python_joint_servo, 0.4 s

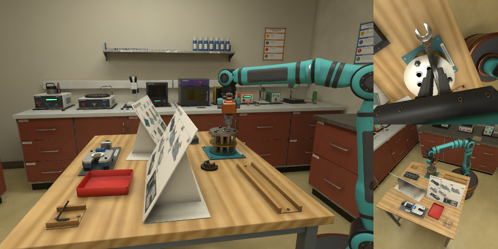R joints 48 4 91 -2 87 -121, 479 -475 1007, -4 0 -100, -95 30 3, 12. Base. Camera 869 603 1262, -16 -96 -23, -99 16 0
arm.servo_j([0.839, 0.066, 1.582, -0.030, 1.513, -2.107])
arm.gripper.move(0.012)
base.move(0.000, 0.000, 0.000)

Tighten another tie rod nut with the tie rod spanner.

arm.servo_j([0.865, 0.071, 1.595, -0.034, 1.490, -2.490])
arm.gripper.move(0.000)
